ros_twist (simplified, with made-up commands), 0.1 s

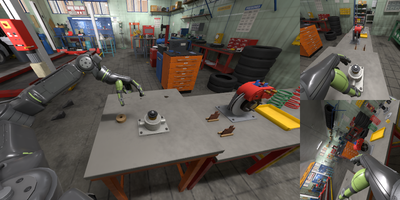R 323 -367 321, 44 89 7, 89 -42 -19, 96, tips 15 -12 123, 21 106 124, 4 106 125, -13 107 122, -28 104 102. L 414 261 202, -22 -54 -81, -90 43 -4, 89, tips 15 5 125, 24 -99 126, 6 -98 125, -10 -40 66, -22 -40 59. Base. Head 23 36. Camera 100 35 465, 74 32 -59, 40 -92 0

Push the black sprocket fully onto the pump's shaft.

right_twist: {linear: {x: -0.004, y: 0.001, z: 0.001}, angular: {x: 0.00, y: 0.00, z: 0.00}}
right_gripper: {position: 0.096}
right_thumb: {thumb_x: 0.000, thumb_y: 0.000, thumb_z: 0.000}
right_index: {index_x: 0.000, index_y: 0.000, index_z: 0.000}
right_middle: {middle_x: 0.000, middle_y: 0.000, middle_z: 0.000}
right_ring: {ring_x: 0.000, ring_y: 0.000, ring_z: 0.000}
right_little: {little_x: 0.000, little_y: 0.000, little_z: 0.000}
left_twist: {linear: {x: -0.019, y: 0.041, z: 0.031}, angular: {x: -0.53, y: 0.33, z: 0.28}}
left_gripper: {position: 0.088}
left_thumb: {thumb_x: 0.000, thumb_y: 0.000, thumb_z: 0.000}
left_index: {index_x: 0.000, index_y: 0.000, index_z: 0.000}
left_middle: {middle_x: 0.000, middle_y: 0.000, middle_z: 0.000}
left_ring: {ring_x: 0.000, ring_y: 0.000, ring_z: 0.000}
left_little: {little_x: 0.000, little_y: 0.000, little_z: 0.000}
cmd_vel: {linear: {x: 0.000, y: 0.000}, angular: {z: 0.00}}
head: {pan: 0.00, tilt: 0.00}
